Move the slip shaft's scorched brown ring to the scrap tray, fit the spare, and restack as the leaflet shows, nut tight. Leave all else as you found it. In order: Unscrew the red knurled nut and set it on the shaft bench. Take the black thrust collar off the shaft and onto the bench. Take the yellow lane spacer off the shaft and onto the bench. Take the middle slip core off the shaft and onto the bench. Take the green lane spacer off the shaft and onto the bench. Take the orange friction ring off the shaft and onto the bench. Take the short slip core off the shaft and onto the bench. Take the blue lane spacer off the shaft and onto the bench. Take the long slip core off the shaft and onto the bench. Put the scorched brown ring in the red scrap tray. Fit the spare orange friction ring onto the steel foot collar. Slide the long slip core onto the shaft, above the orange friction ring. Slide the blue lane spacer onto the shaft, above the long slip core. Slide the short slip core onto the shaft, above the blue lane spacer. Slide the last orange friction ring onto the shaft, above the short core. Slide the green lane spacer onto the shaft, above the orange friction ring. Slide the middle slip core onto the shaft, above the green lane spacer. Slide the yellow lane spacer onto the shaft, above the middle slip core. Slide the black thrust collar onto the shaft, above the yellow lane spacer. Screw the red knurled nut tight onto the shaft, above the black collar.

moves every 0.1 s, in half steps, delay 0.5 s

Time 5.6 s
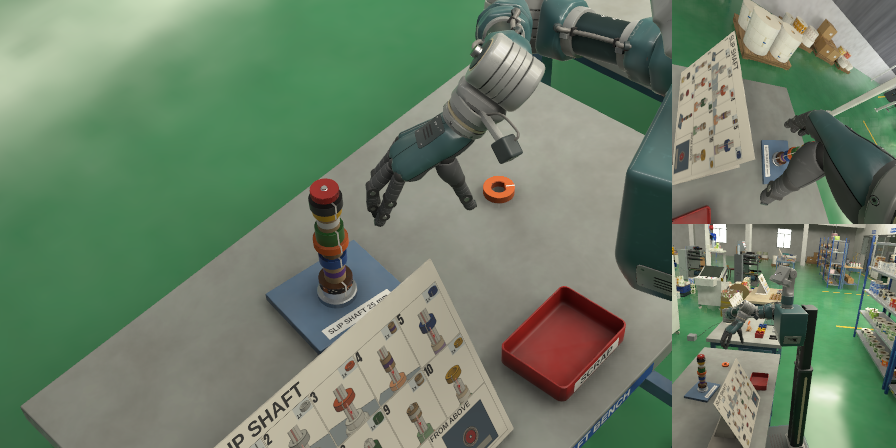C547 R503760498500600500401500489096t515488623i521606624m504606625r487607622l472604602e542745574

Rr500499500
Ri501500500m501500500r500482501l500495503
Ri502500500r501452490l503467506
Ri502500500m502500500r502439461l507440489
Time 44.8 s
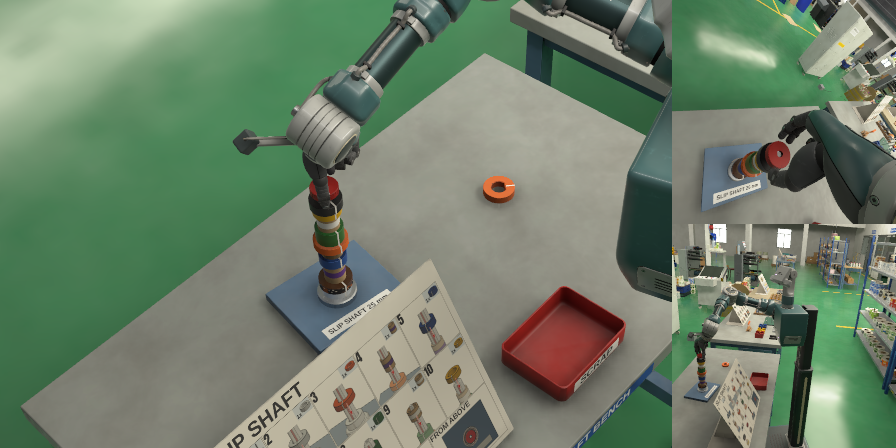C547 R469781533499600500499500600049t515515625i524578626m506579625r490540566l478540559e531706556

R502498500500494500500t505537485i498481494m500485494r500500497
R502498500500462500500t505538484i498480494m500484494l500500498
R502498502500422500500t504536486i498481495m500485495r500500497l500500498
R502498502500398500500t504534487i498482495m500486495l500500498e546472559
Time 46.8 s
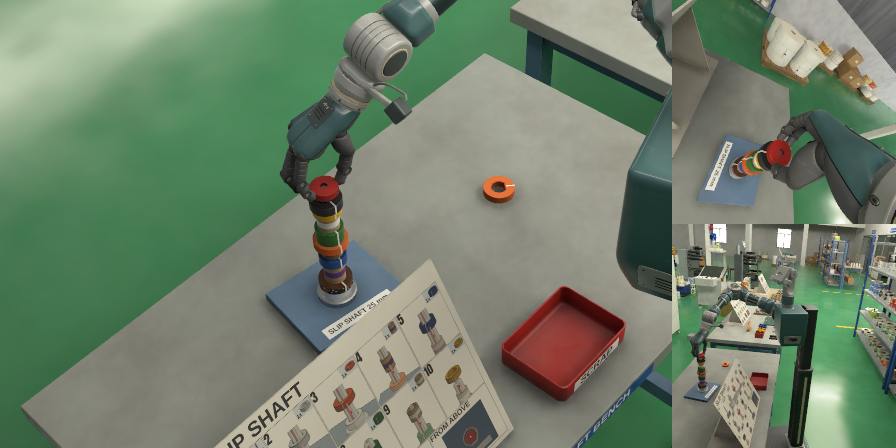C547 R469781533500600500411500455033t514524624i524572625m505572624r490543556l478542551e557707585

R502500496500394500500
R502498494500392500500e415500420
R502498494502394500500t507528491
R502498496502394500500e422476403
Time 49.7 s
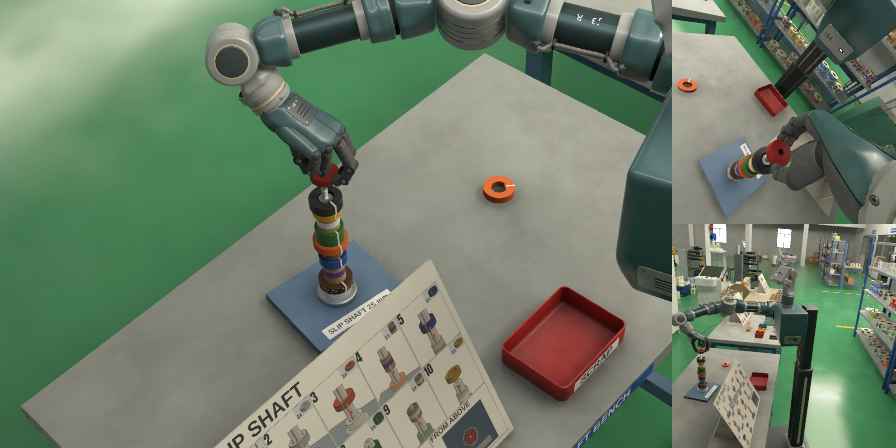C547 R469774533500600500592500460034t514523624i524572625m506572624r490543556l478542551e524719548

R524502494500516500500
R541504493500526500500t503522494i498488497
R551510491500532500500i498487497
R551518489500536500500t503525493i498486496m500489496
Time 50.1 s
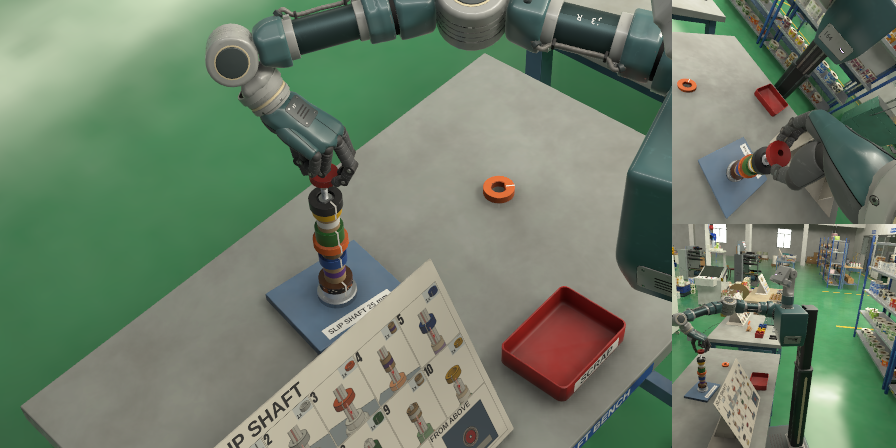C547 R469774533500600500592500460034t514522624i525571625m506571624r490543556l478542551e524719548

R547524489500538500500t503527492i498484496m499488496e544496561
R543530489498538500500t503528492e543500555
R539534490498538500500m500488496e539506549
R535542492500538500500
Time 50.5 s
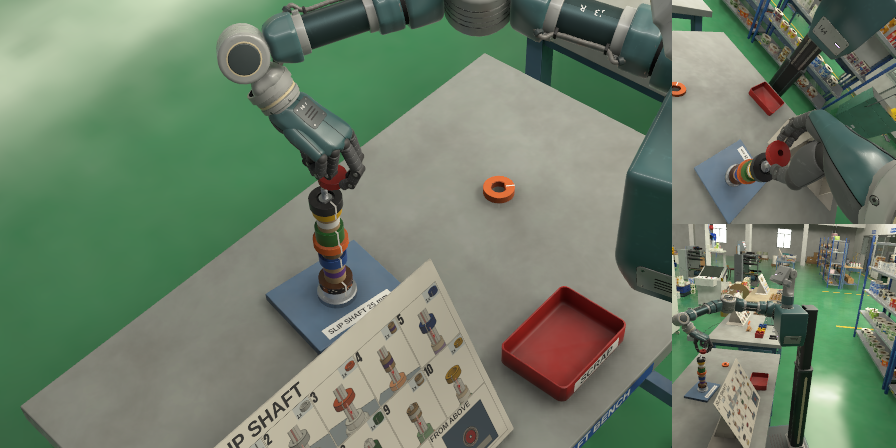C547 R474775532500600500587500451034t515522624i524571625m506571625r490543556l478542551e528717556

R531548492500538500500
R529552492500538500500
R526552494500538500500e532520532
R526554494500538500500t503526492m500489496e534516530
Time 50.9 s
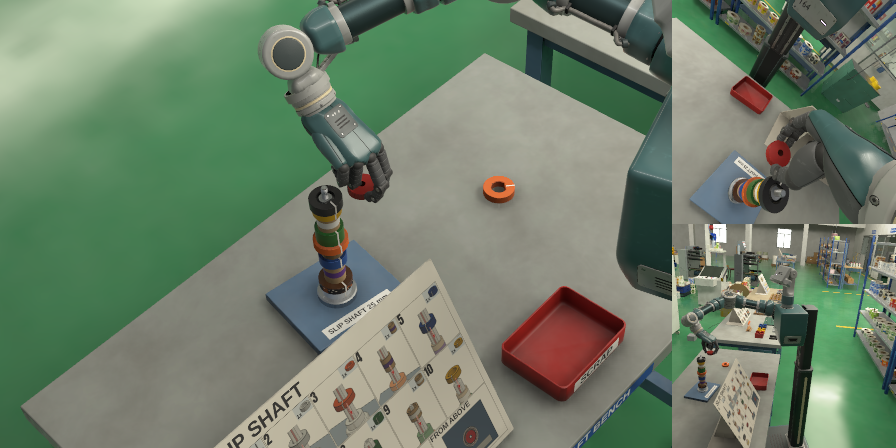C547 R482779530500600501573500432034t515522624i524571625m506571625r490543556l478542551e537716570

R527554492500538500500e532520528
R527554492500538500500e532518526
R524554494500538502500e533514524
R524554494500538502500e531514522
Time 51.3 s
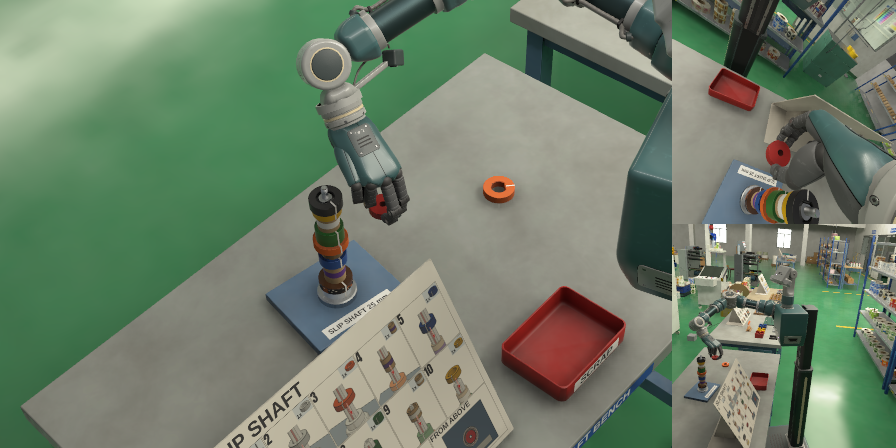C547 R490790529500600500548500412034t514522624i524571625m506571625r490543556l478542551e545719579

R526554494500536500500e529516520
R526554494500536500500e523516515
R526554494500538502500t503523494i498486496m500491497e525516516
R527554492500538502500t503520495i498488497m500492498e529528518
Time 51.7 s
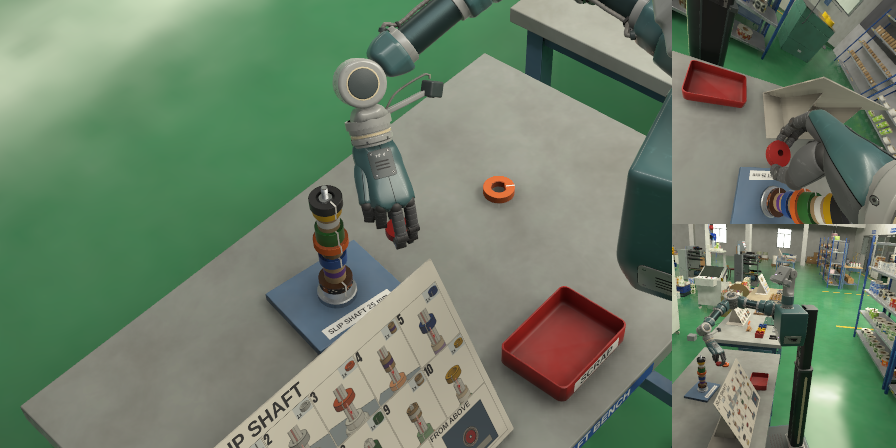C547 R495800528501600501525500403034t514522624i524571625m506571625r490543556l478542551e552722585

R527554492500538500500t503523494i498487496m500491497e523530515
R522552493500536500500t503525493i498486496m500490497
R516548495500532500500t503527492i497485496m500489496
R512552495500522502500t503520495i498488497m500492497
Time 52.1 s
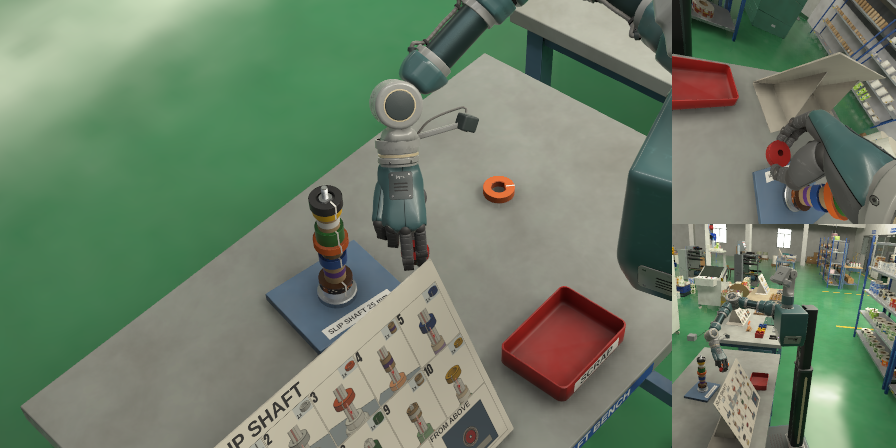C547 R500812527501600500498500400034t514522624i524571625m506571625r490543556l478542551e558725589

R510566495502512502500e508562501
R508568497t501510498i499494499m500496499e512572501
R506554498500500500500t499500500i500499500m500500501e504552496
R500532498t500499500i500501500m500501500e500528496
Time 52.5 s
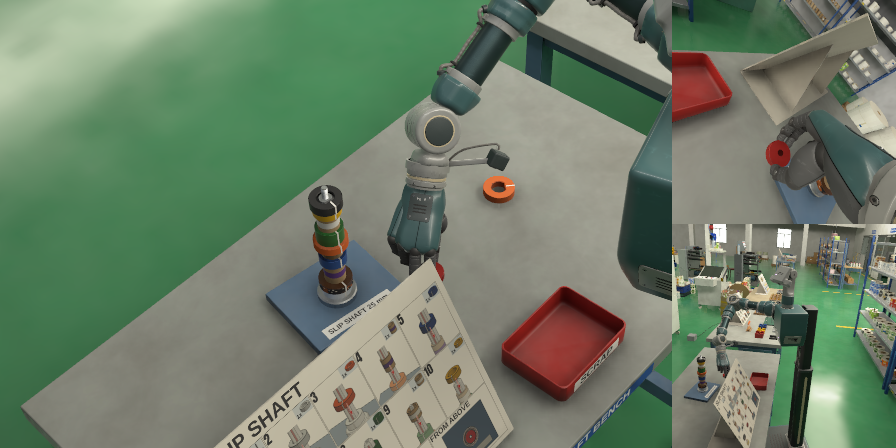C547 R506825526501600500467500406034t515522624i524571625m506571625r490543556l478542551e562729591

R500514496i500502500m500502500e502518498
Rt500499500i500502500m500502500e502506500
Rt500498500i500503500m500503500
Rt500492500i500508500m500508500r500498503l500499503
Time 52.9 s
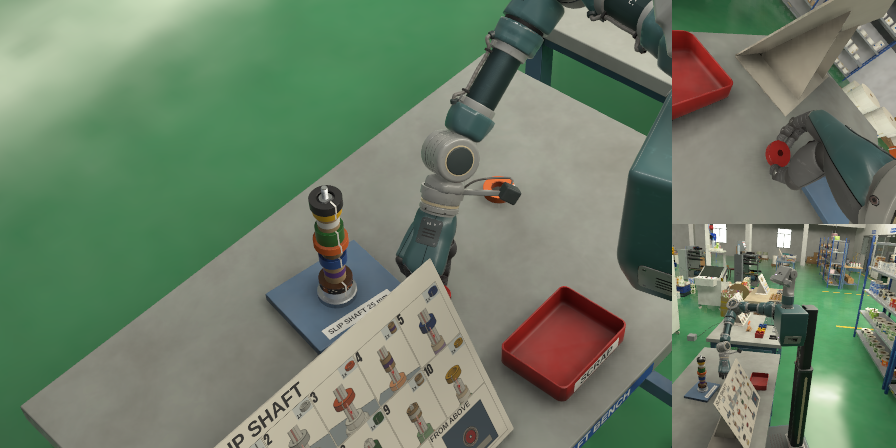C547 R507837526500600500457500410034t515522624i524571625m506571625r490543556l478542551e562738591

Rm500508500r500499503e508510503
Ri499505500r500498506l501498506e526528508
R502500496r500499504e536544508
R502500496l500500503e540550507
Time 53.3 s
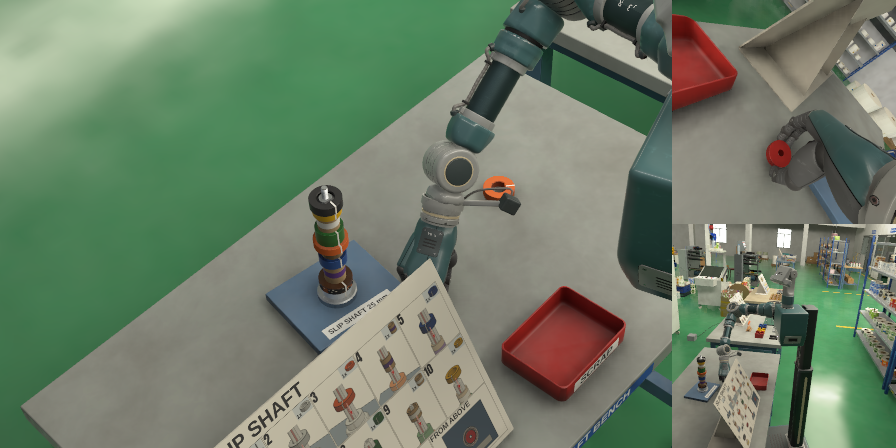C547 R508843526500600500457500410039t515519624i524573625m506573625r490543556l478542551e562742590

Rr500500502l500500502e544554505
Rr500500502e542556501
Rr500500502e540554497
R500498496r500500502l501500501e539554492
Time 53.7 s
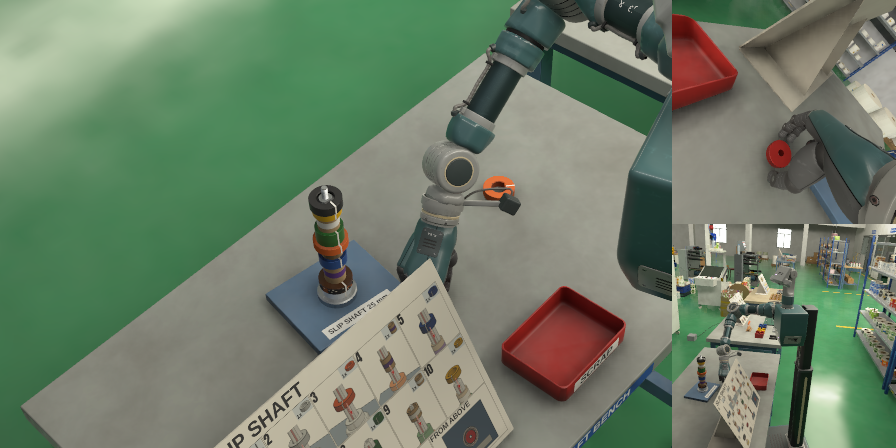C547 R508842526500600500457500410054t515512624i524581625m506581625r490542560l478540555e564744591

Re537556488
Rr500499501e535556486
R500500496e533554482
Re531554478
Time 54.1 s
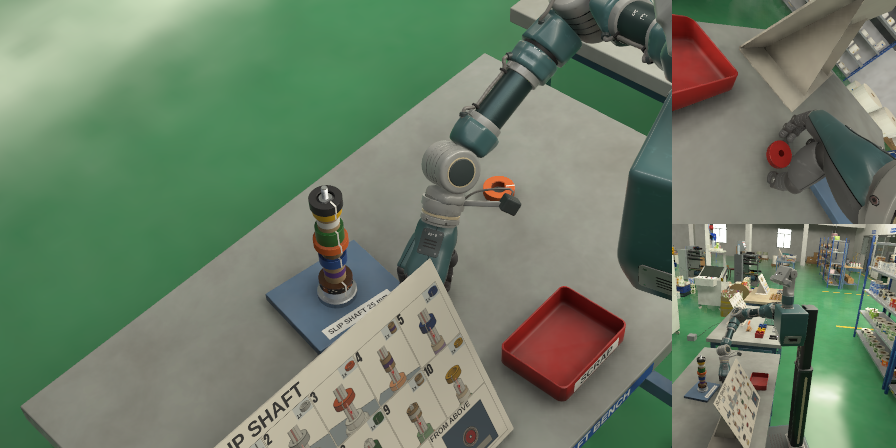C547 R508843526500600500457500410055t515511624i523581625m506582625r490541564l478539558e572755592

Re530554474
Re523542479
hold
hold
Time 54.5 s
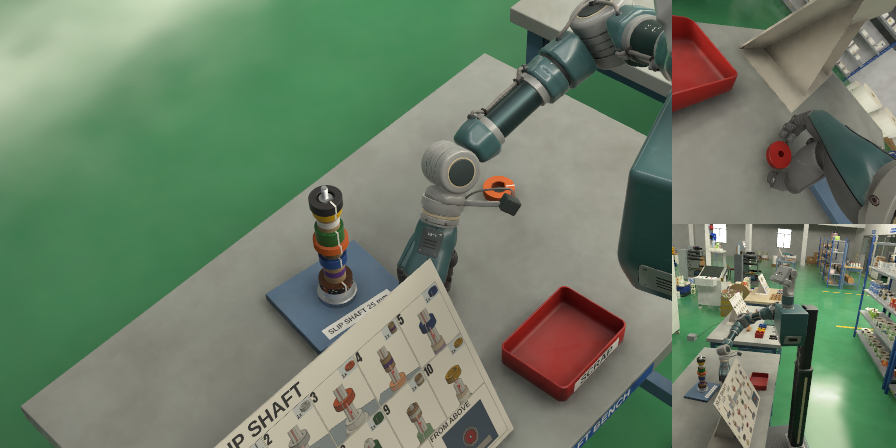C547 R508842526500600500457500410055t515511624i523581625m506582625r490541566l479539559e580767590

hold
hold
R500474498
R500446498
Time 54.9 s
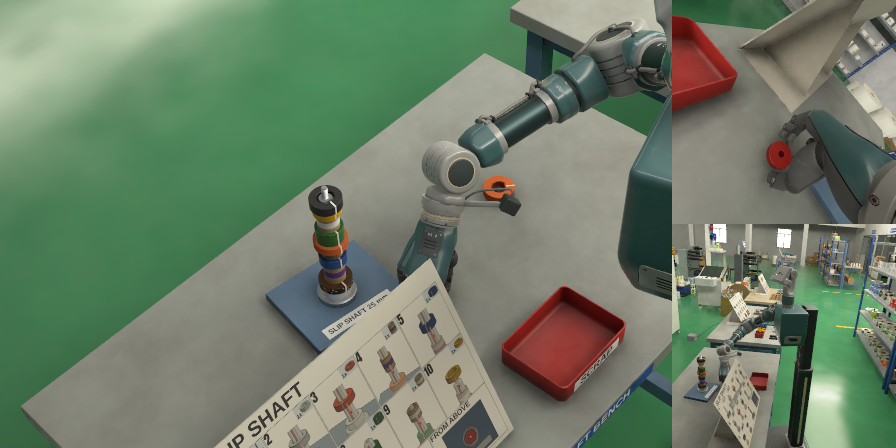C547 R508843526500600500457500410055t515511624i523581625m506582625r490540566l479539559e586777585

R500420498
R502412498
R500422498
R500442496
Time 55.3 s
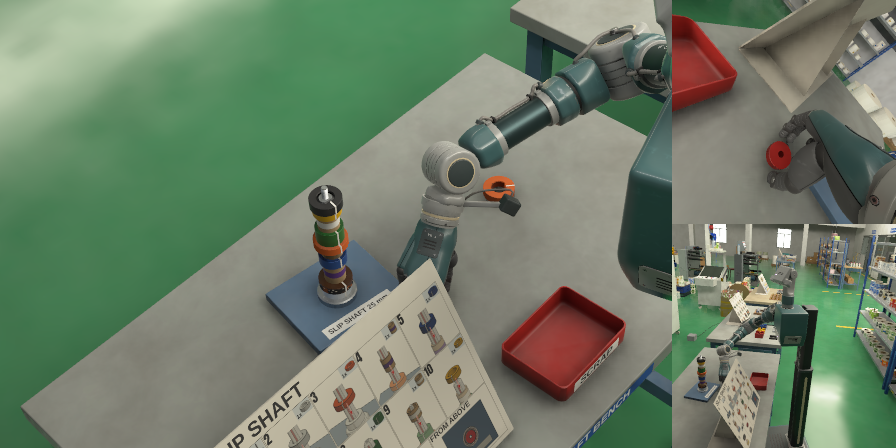C547 R508842526500600500457500410055t515511624i523581625m506582625r490540566l479539559e586778585

R500468498
hold
hold
hold
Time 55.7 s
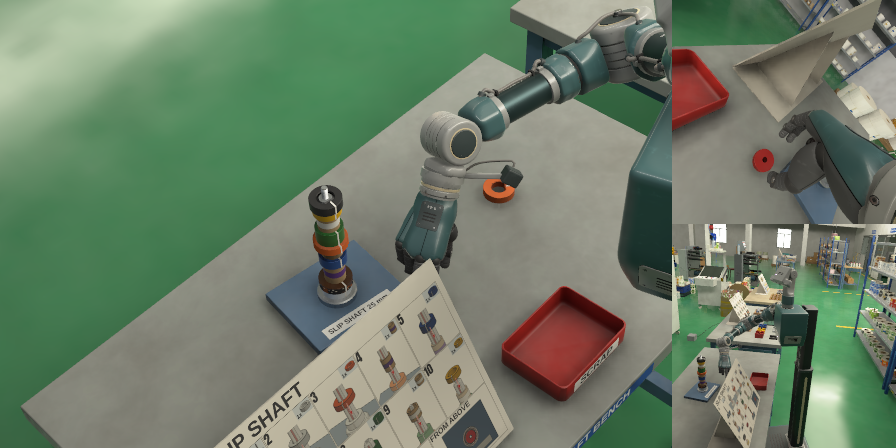C547 R508826526500600500457500410055t515511624i523581625m506582625r490540566l479539559e586772588

hold
hold
R498500496
hold
hold
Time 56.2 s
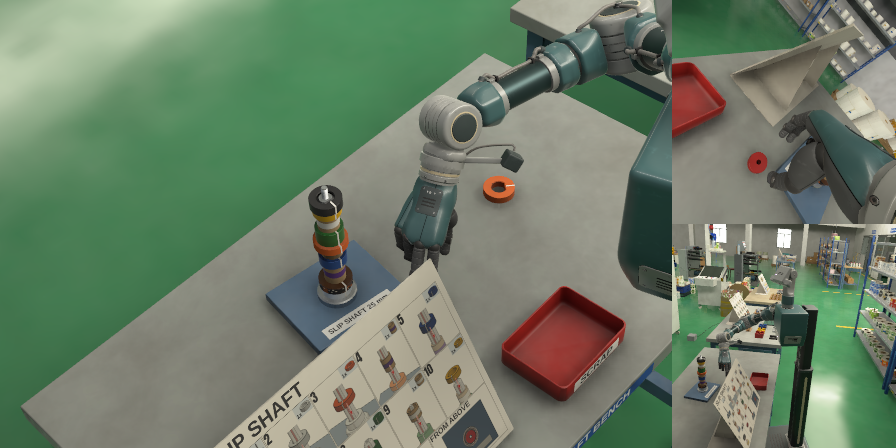C547 R508820526500600500457500410055t515511624i523581625m506582625r490540566l479539559e585770589

hold
Ri500502500m500499500
Rt500495501i498508501m499490497
Rt500486501i495516501m499471480
Rt500480499i494519499m500466462
Rt501483498i494514497m501477458
Rm501491473
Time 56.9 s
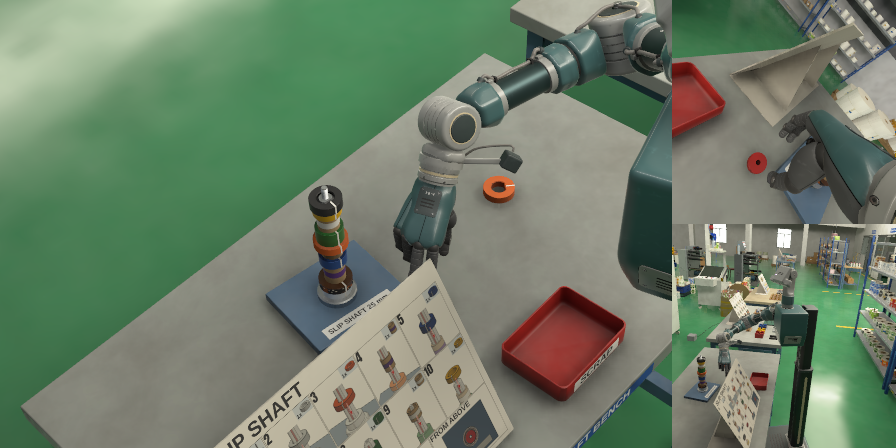C547 R507820526500600500457500410055t515511624i523581625m506582625r490540566l479539559e585770589

Rm500499489
Rm500500496
hold
hold
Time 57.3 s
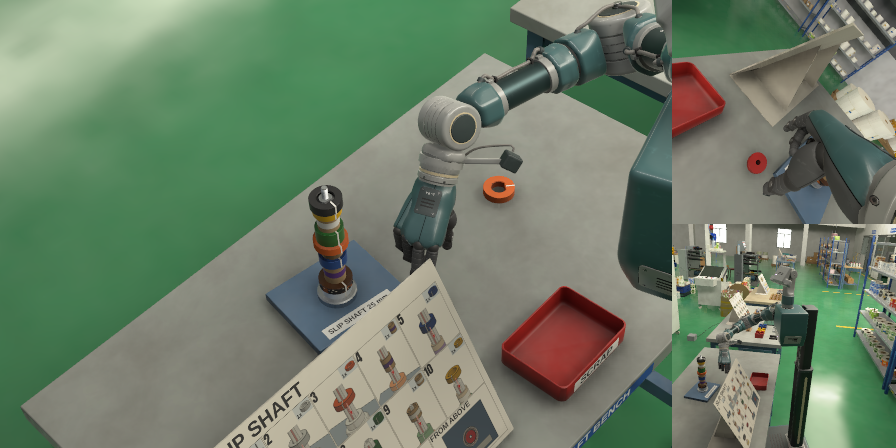C547 R507820526500600500457500410066t515494625i518601625m505547594r490540566l479539559e585770589

hold
hold
hold
hold
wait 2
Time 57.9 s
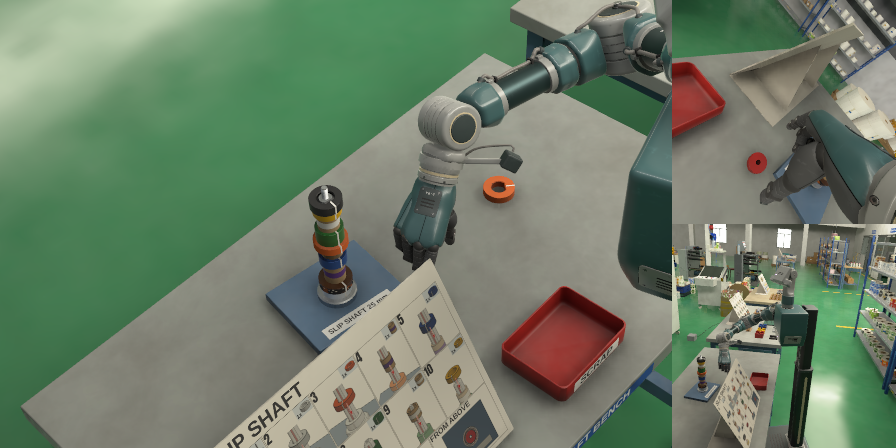C547 R507820526500600500457500410072t516488623i515605624m506544575r490540566l479539559e585770589

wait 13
R494490502496508498500t500509501i500491501
R488478507494520496500t500514501i500485501
R481468513492528496500t500515501i500485501
R479462515490532495500t500511500i500494500
R479462515488534493500t499506500i499495500
R479462513488534493500t500504500i500495500m500500499
R477462515488534493500t500509500i501489500m500500497r500501498l500500498
R477460515490534493500t500501500i500499500m500499500r500500501l500500501
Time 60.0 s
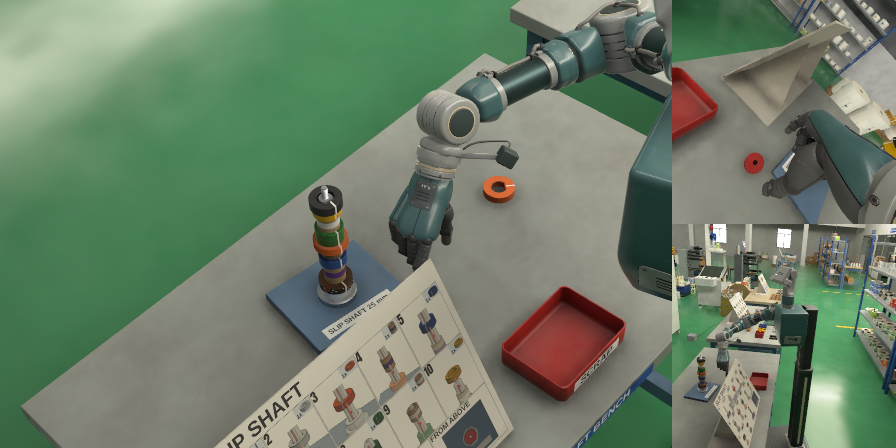C547 R506817527502600497449499414054t516499624i515593625m506544575r490540566l479539559e585769590

R479462515490536493500i500503500m500500501r500500501l500500501
R479462515490536493500t500496500
R479462515488534493500
R479460515490534493500
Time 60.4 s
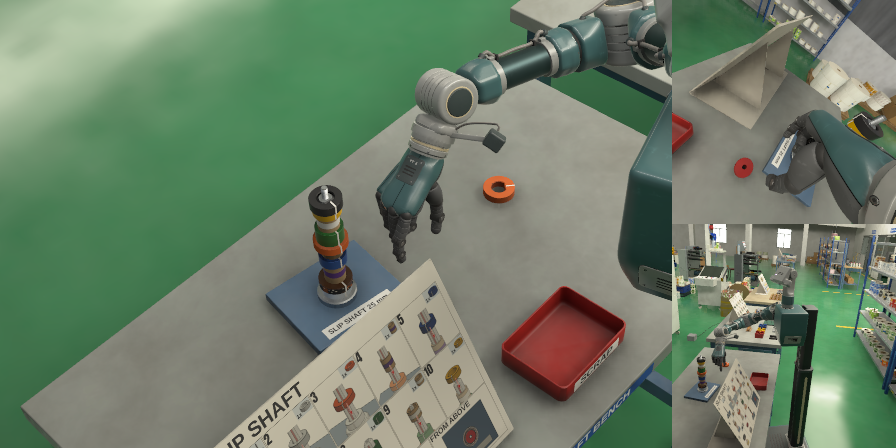C547 R501809530505599488429495430041t515508624i515585625m506544574r490540566l479539559e587767591

R479462515490534493500
R479464513490534493500e498484506
R479466513488534493500
R479470513490534493500
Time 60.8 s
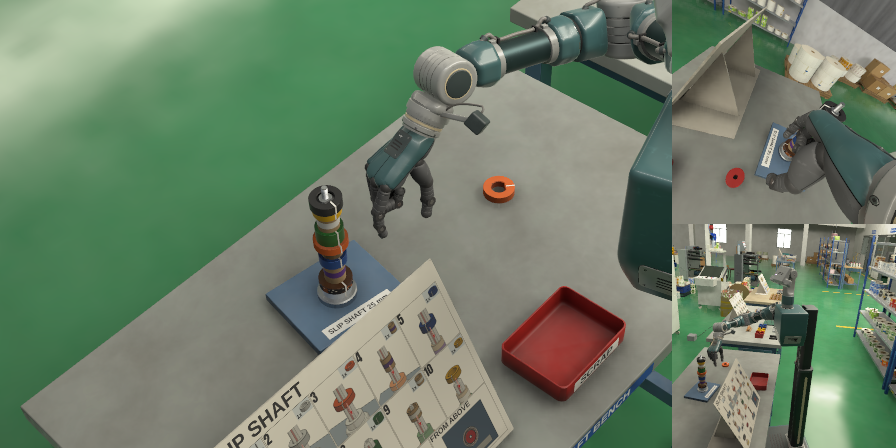C547 R496801534505598479413494451041t515508624i515585625m506544574r490540566l479539560e587765592

R481472513490534493500
R481476513490532493500
R479478515490530497500
R477478517492528499500
